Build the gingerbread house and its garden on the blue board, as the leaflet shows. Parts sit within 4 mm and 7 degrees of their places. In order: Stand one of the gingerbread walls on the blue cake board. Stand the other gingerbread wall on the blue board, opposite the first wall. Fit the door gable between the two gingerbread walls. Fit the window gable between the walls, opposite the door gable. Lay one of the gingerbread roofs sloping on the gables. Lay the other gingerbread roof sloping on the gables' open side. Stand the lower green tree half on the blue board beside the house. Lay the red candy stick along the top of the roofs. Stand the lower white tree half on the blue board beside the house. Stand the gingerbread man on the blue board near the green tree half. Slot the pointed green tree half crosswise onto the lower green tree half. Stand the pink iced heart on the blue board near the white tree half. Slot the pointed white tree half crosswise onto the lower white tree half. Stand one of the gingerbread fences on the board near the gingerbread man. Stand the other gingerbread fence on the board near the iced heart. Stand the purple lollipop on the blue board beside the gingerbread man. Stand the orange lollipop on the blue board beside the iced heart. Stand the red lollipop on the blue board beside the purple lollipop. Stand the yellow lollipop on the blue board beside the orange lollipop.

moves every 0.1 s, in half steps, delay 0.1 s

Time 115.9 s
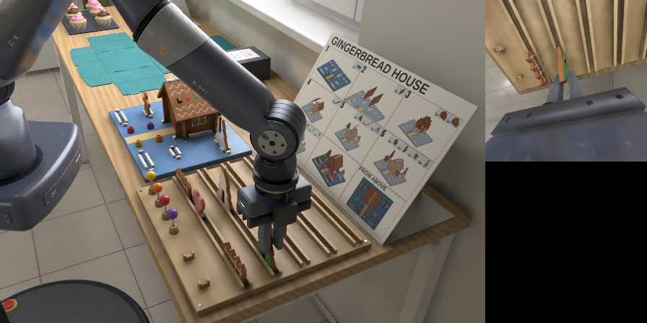C535 R514640392499600500589500545014e454524410

hold
R497498500500500500493
hold
hold
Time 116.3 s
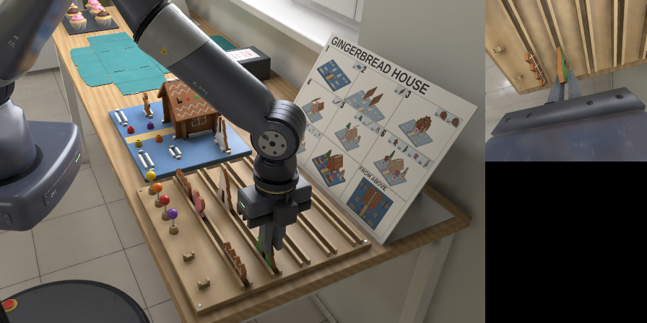C535 R514641393499600500589500545007e454525410

hold
hold
R497498500499500498497
hold
hold
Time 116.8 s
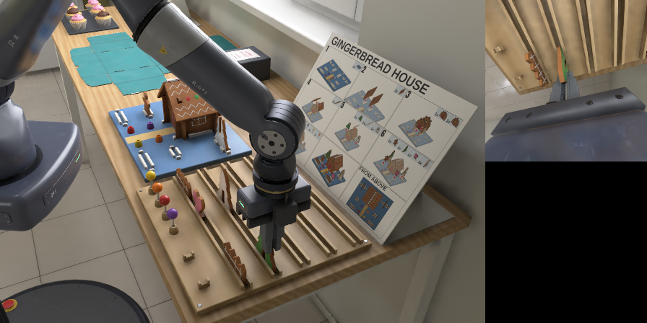C535 R514640393500600500589500545006e454524410

hold
R500490500
R500476500
R497450500
R496428501500498500500
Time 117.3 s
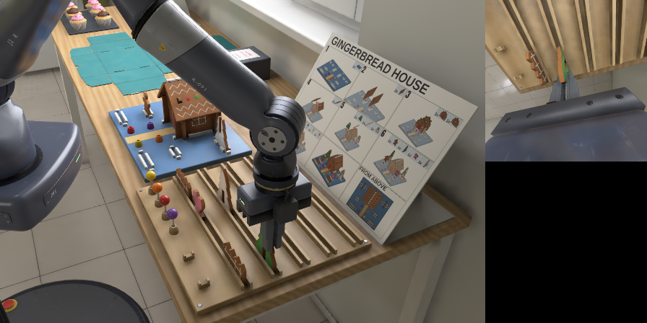C535 R514638393500600500589500545006e453523411

R494418511500494500500
R491422526501488502500
R484430548501482502500
R477436571500478500500
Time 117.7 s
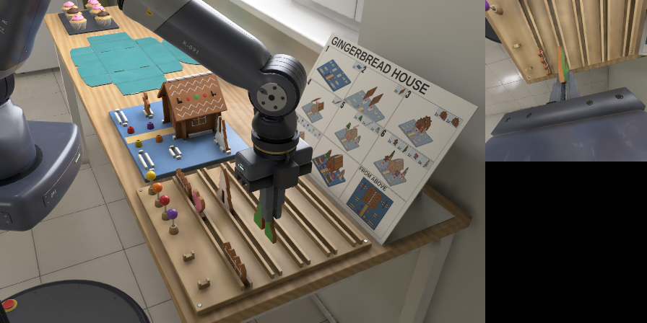C535 R513622395500600500587500549006e446515414

R471442586500476500500
R469448593500474500500
R468454594500474500500
R468458594500474500500
